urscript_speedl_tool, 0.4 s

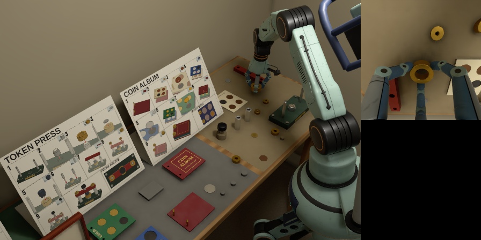R 337 1098 1527, 0 100 1, -95 0 -30, 42, tips 0 -27 146, 26 16 146, -25 14 146. Base. Camera 1132, 0 65 76, 100 0 0

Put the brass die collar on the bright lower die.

speedl(in_tool([0.144, -0.061, -0.099, 0.00, 0.00, 0.00]), a=5)
rq_move(207)
set_thumb([0.000, 0.000, 0.000])
set_index([0.000, 0.000, 0.000])
set_middle([0.000, 0.000, 0.000])
set_base([0.000, 0.000, 0.000])
